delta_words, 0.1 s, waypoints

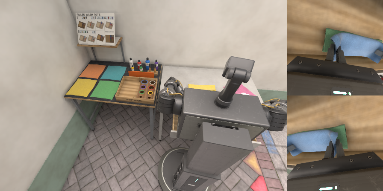R 580 1146 589, -22 97 4, 96 23 -16, 9. L 383 1146 622, 22 97 -4, 96 -22 -16, 9. Base. Camera 1855, -4 74 67, 100 6 0

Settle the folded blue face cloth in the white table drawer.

R down 12 tipaway 0 close 4 L down 12 tipaway 0 close 4 B500500500
